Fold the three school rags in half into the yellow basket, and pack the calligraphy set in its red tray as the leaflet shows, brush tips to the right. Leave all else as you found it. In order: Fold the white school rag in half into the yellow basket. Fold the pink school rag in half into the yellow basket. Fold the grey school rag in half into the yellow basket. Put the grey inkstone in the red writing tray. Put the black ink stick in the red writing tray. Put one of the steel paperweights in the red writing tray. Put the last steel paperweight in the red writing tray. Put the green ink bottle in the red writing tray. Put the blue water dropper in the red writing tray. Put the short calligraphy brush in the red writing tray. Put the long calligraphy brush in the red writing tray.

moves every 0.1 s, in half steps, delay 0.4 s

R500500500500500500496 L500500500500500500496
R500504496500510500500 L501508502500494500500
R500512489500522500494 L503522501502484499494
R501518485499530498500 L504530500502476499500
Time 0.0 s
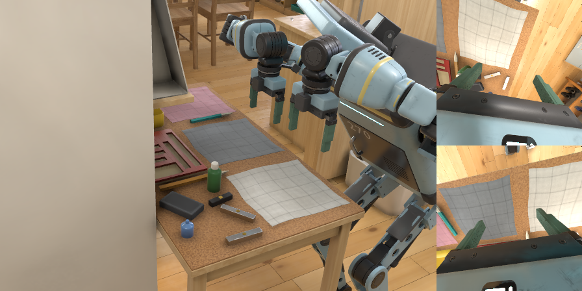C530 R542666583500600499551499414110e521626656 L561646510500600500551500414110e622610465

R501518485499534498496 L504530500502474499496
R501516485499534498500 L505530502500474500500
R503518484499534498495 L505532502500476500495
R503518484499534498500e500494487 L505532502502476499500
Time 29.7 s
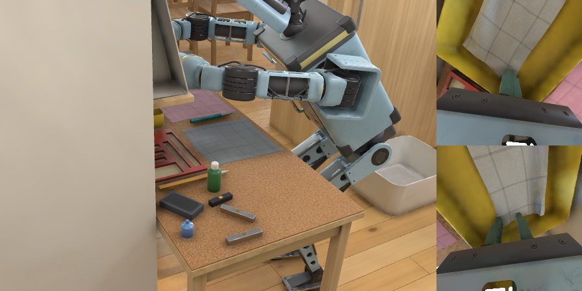C530 R416697670467594490415466460030e486646733 L445698623468595499564523573000e522638574

hold
hold
hold
hold
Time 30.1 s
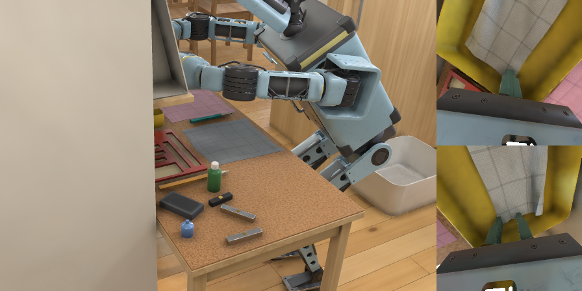C530 R416697671467594490415466460030e486646734 L445698622468595499564523573000e522638574

hold
R498498501 L500500500
R498494501 L500494500
R500486500 L500486500
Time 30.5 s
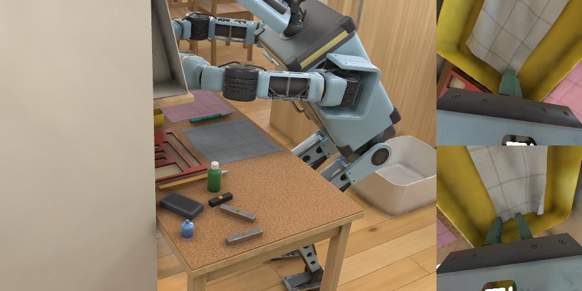C530 R416697671467594490415466460030e486646734 L445698622468595499564523573000e522638574

R502478499e500484500 L501478502500500500510
R506472500499500498500e500480500 L503472503498506501508
R510466498499500496503 L508464504496512500513
R518458496499498496500 L514454508493514498500
R525454493499498496504 L519450512493514498509
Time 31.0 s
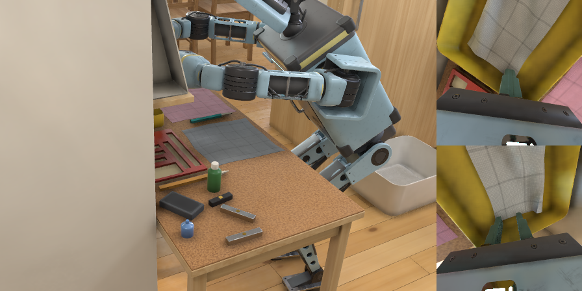C530 R416694671467594490415466460031e486644734 L445696622468595498564523573000e522637574

R531446493499500496500 L523440517495514498500
R533444492500500496500 L525438516496512500500
R521464494 L517460511496508500500
R507488497 L505488502
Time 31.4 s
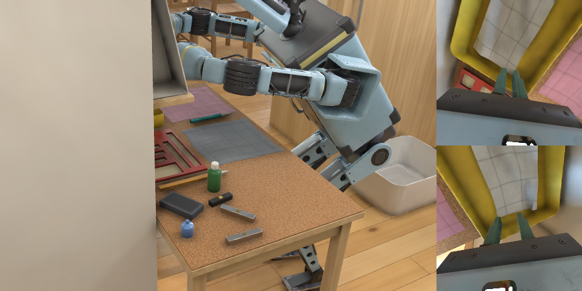C530 R420686670469595489415468459036e486639735 L448686624469595497571525566020e523631574

R500502500
hold
R505500502499500498500 L505500502502500499504
R528500513500498496500 L526500514502502495500
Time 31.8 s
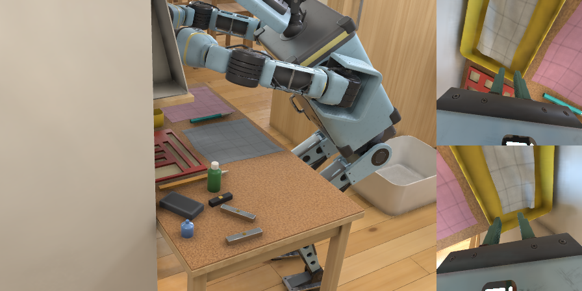C530 R425678669471595489414469459036e487636736 L452678626469595497575527560020e524627574

R554502525502498493503 L546502526501506491507e506490493
R562500530501500491500 L557500532503508490500e506486493
R562500530500500489500 L556500530503508490505
R560502529500498489500 L553502527502506489500
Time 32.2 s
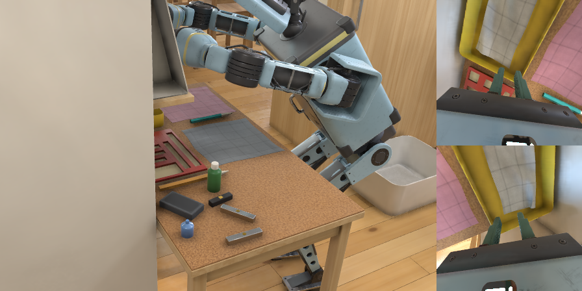C530 R427678670473596489414471458036e488636738 L454678627471596498576525560024e525626574

R556502530503498490505 L553502527502506489505
R552502530503498490500 L550502526504508488500
R548502527502498489500e514496533 L548502525504508488500
R546506526502500489500e514498531 L543506523503506490500
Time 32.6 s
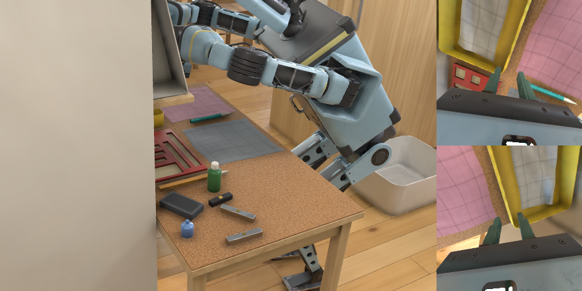C530 R441678677479597489412477458036e491636748 L466678634478598501581518556035e526624572

R546510526500500489500e511504530 L541510523502504493500
R543518524500498489500e513508529 L540518521502504493500
R540522526503498490503 L539522520500504494504
R539528524503498490500 L539528518502504493500
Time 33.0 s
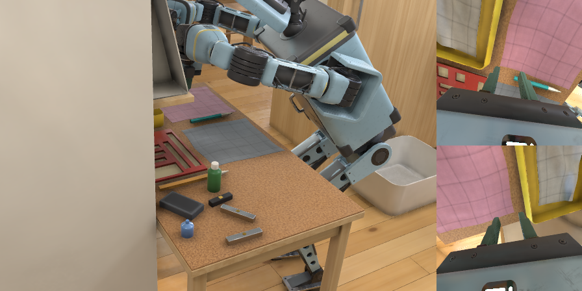C530 R452679683486599491411484457041e494636756 L476678640486599504585510552040e526624572

R538534522502498489500 L536534516502504493500
R534540523500500489500 L533540515502504495500
R532544524501500491503 L532544516502504495500
R530544523501498491500 L529546515502504493500
